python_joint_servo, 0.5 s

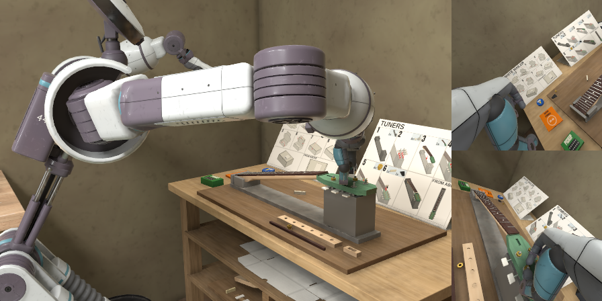R joints 136 60 -118 109 97 -35 -4, 722 -209 170, 4 4 -100, 65 76 6, 2, tips 24 42 133, 27 75 136, 9 54 92. L joints 115 97 -67 121 85 -73 26, 562 517 351, 1 0 -100, -100 0 -1, 42, tips 22 -16 147, 21 -101 148, 9 -55 93. Torso joints 425. Base. Camera -19 -1274 566, 33 92 -23, 94 -35 -4
right.servo_j([2.381, 1.040, -2.065, 1.911, 1.693, -0.612, -0.073])
right.gripper.move(0.002)
right.move_thumb(0.024, 0.042, 0.133)
right.move_index(0.027, 0.075, 0.136)
right.move_middle(0.009, 0.054, 0.092)
left.servo_j([2.003, 1.694, -1.169, 2.116, 1.480, -1.267, 0.455])
left.gripper.move(0.042)
left.move_thumb(0.022, -0.016, 0.147)
left.move_index(0.021, -0.101, 0.148)
left.move_middle(0.009, -0.055, 0.093)
torso.move(0.425)
base.move(0.000, 0.000, 0.000)

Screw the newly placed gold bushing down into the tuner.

right.servo_j([2.240, 1.038, -1.889, 1.812, 1.985, -0.746, -0.566])
right.gripper.move(0.001)
right.move_thumb(0.025, 0.048, 0.131)
right.move_index(0.028, 0.067, 0.133)
right.move_middle(0.009, 0.054, 0.090)
left.servo_j([2.004, 1.695, -1.167, 2.117, 1.482, -1.268, 0.455])
left.move_thumb(0.021, -0.016, 0.147)
left.move_middle(0.009, -0.055, 0.092)
